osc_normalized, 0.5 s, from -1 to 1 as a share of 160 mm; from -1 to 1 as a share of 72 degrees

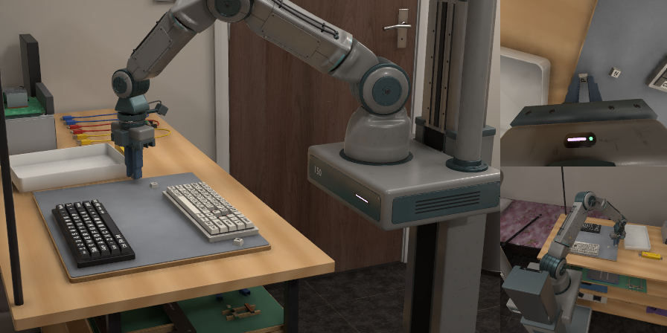R 541 -321 37, 1 -1 -100, -42 91 -1, 16. Base. Camera 988 1479 646, -37 -88 -31, -92 39 0

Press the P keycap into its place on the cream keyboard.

[-0.147, 0.483, 0.262, 0.000, 0.003, -0.356, 1.00, 0.000, 0.000, 0.000]
